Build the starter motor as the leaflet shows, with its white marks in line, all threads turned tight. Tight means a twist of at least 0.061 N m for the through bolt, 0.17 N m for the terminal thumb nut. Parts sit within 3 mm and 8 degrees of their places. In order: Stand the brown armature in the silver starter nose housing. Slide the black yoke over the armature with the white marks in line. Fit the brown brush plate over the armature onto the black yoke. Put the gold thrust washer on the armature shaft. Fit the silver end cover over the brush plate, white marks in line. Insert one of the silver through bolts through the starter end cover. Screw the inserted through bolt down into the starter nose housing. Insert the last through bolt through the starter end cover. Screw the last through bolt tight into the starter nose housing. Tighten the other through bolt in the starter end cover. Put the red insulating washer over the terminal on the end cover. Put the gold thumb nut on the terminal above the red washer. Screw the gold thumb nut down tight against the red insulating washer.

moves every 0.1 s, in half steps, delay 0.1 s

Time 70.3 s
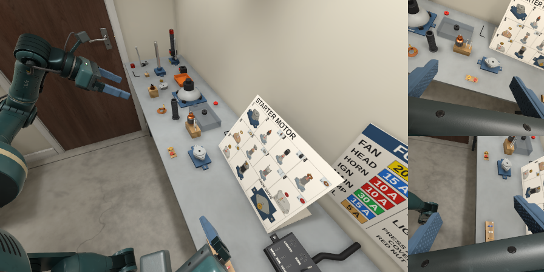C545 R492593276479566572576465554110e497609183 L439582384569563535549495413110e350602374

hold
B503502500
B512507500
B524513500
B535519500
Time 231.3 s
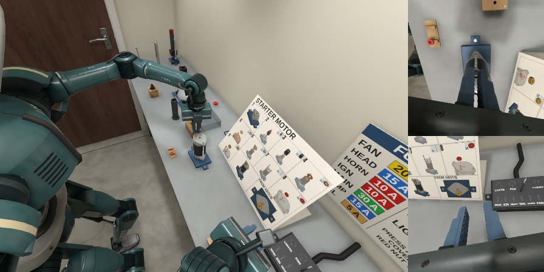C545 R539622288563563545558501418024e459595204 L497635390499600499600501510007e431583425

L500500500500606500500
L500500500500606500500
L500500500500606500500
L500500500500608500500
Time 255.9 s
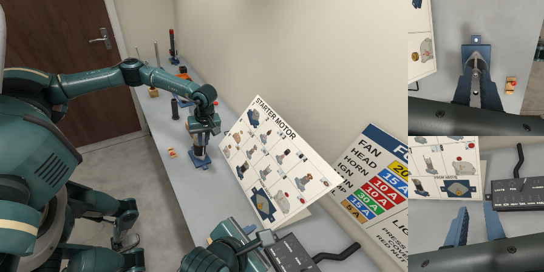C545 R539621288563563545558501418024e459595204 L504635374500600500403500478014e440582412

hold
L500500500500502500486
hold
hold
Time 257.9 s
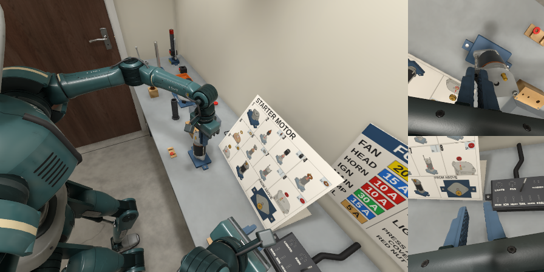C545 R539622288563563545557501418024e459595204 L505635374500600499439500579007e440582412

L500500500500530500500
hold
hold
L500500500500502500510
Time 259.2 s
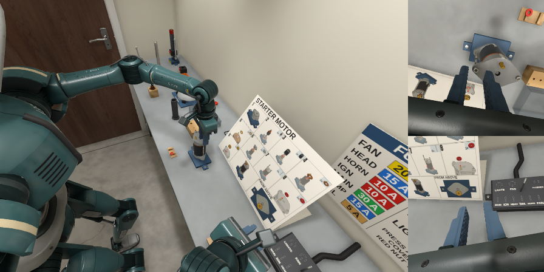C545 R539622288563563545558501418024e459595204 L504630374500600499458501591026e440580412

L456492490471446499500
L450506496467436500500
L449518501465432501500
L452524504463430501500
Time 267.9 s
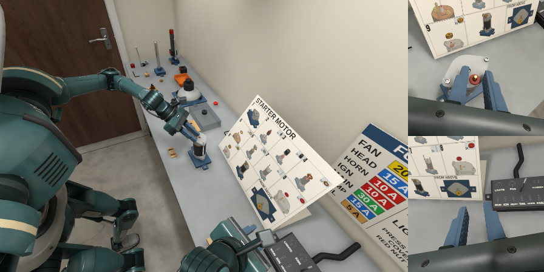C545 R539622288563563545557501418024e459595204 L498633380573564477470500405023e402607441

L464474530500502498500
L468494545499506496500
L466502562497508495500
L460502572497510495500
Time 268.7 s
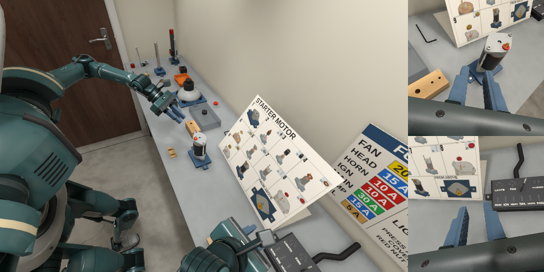C545 R539622288563563545558501418024e459595204 L482630404574559468460500408023e373597450

L487502524
hold
hold
hold
B501501500
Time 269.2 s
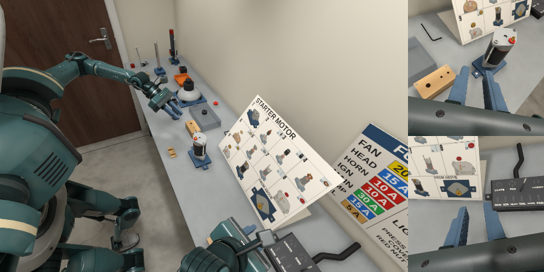C545 R539622288563563545557501418024e459595204 L480630408574557466458500409023e367594450

B502505500
B505510500
B507516500
B510521500
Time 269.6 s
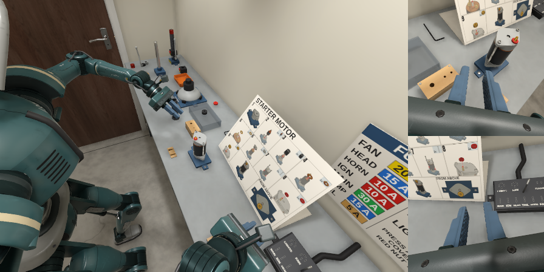C545 R539621291563563545558501418024e459595206 L480629411574558466458500409023e367594452

B512525500
B514528500
B515531500
B516534500
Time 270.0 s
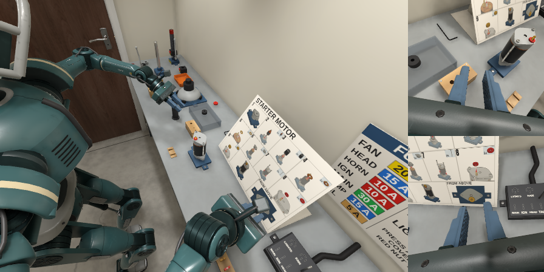C545 R540622304563563545558501418024e460595218 L481630424574558466458500409023e368594464

B517536500
B517536500
B517535500
B517534500
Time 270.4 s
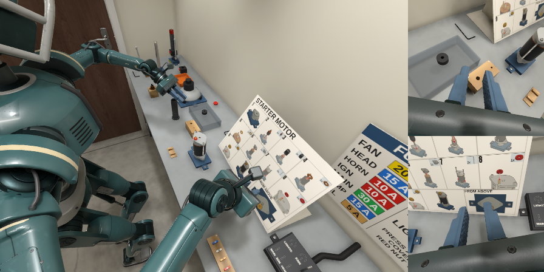C545 R541622321563563545557501418024e461595235 L482630441574558466458500409023e369594481

B516533500
B514531500
B513528500
B511523500
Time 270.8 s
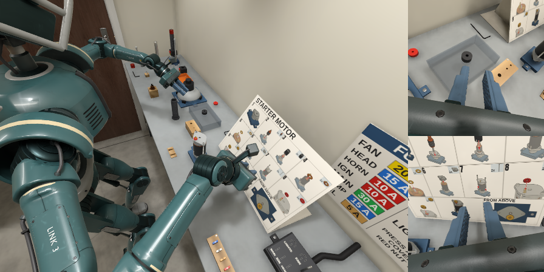C545 R542622337563563545557500418024e462595251 L483630457574558466458500409023e371594497

B509519500
B507514500
B505509500
hold
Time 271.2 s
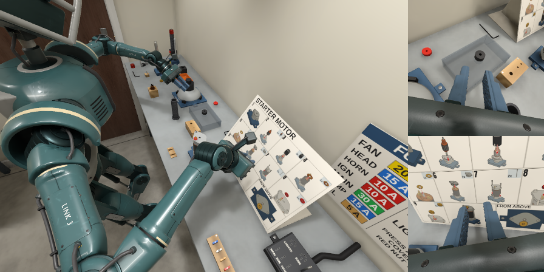C545 R543621346563563545557500418024e463595261 L484630466574557466458500409023e371594507

hold
hold
hold
hold
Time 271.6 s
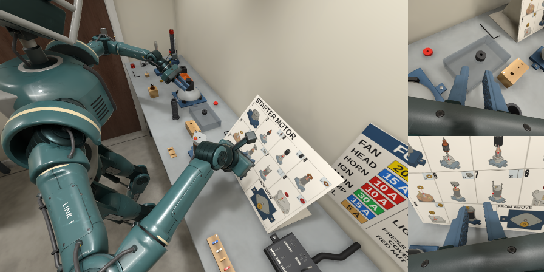C545 R543622346563563545557501418024e463595261 L484630466574558466458500409023e371594507

L486504528496488509516
L470508559492474518500
L459510583492462525500
L452514595489456530500
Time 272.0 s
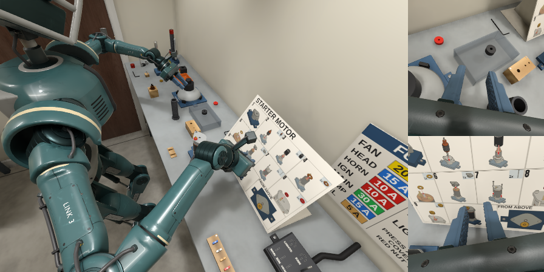C545 R543622346563563545558501418024e463595261 L480631474573563473471493405037e368592507

L449514601489454532500
L447514600489454532500
L447514600487454532500
L447516600488454534500
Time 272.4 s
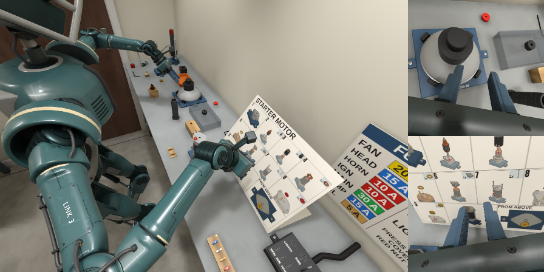C545 R543622346563563545558501418024e463595262 L468634496562578491508482402039e360588506

L444516599490454533500
L444514599489454532500
L444512597489452532500
L443512595490454533500
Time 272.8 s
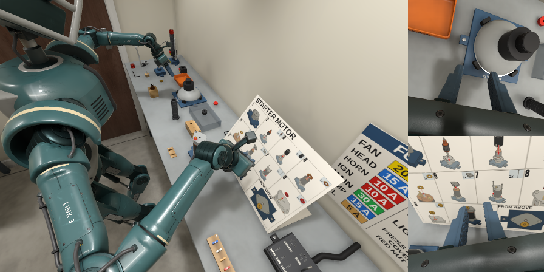C545 R543622346563563545558501418024e463595262 L456637518543590501546480413039e358586506

L443512595490454533500
L443512595489454532500
L445512592489454532500
L448510587491458531500e551510506
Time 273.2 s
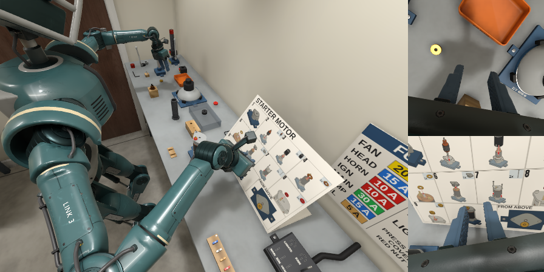C545 R543622346563563545557501418024e463595262 L444639539518598504577488437039e364588507

L456508571494464526500e549506504
L466506554495472520500e542502502
L481504530497486511500
hold
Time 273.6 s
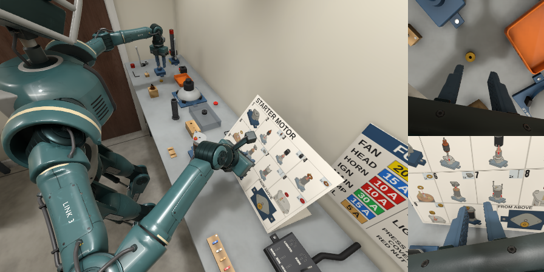C545 R543622346563563545557501418024e463595262 L435641552500600499591499458039e374590508

hold
hold
L497528497502500500500
L492556494
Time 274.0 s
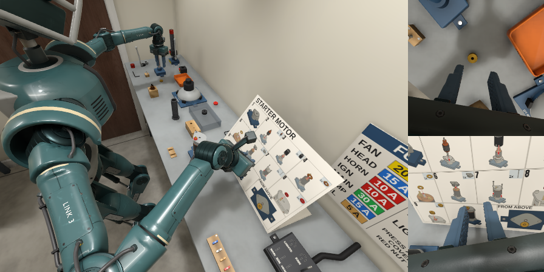C545 R543622346563563545557501418024e463595262 L435642553500600500591500458039e375590508

L489574490
L489580488
L491576490502502500500
L494566491
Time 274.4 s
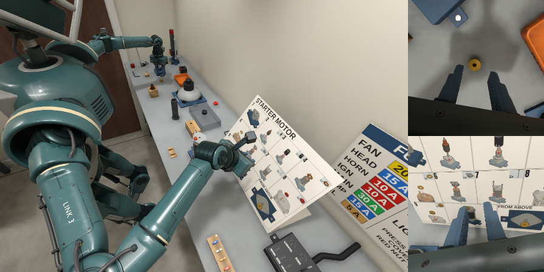C545 R543622346563563545558501418024e463595262 L433658551500600500591500458039e372593508

L497550495
L498534499
L500518500
hold
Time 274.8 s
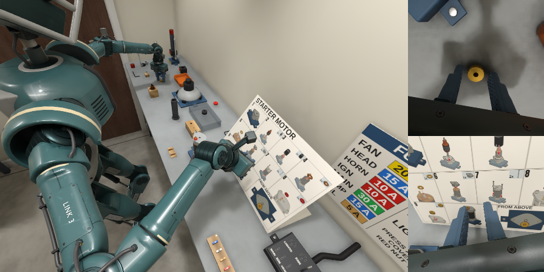C545 R543622346563563545558501418024e463595262 L432668550500600501591500458039e372596507

hold
hold
L500498500500500500494
hold
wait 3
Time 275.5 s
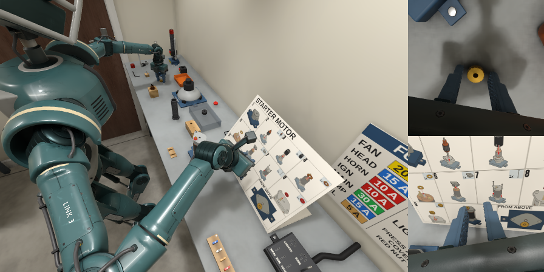C545 R543622346563563545558501418024e463595262 L433668550500600501591500458039e373596507

L500500500500500500494
L500500500500500500494
L500500500500500500494
L500500500500500500494
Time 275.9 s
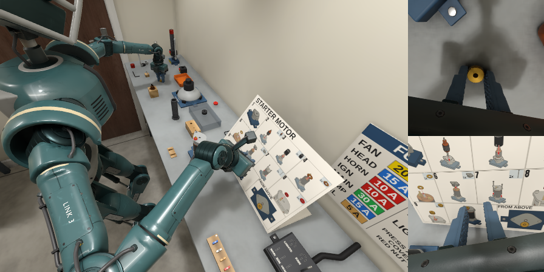C545 R543622346563563545558501418024e463595262 L433668550500600501591500458024e373596507

L500500500500500500494
hold
hold
L500494502500500500494
L500484502
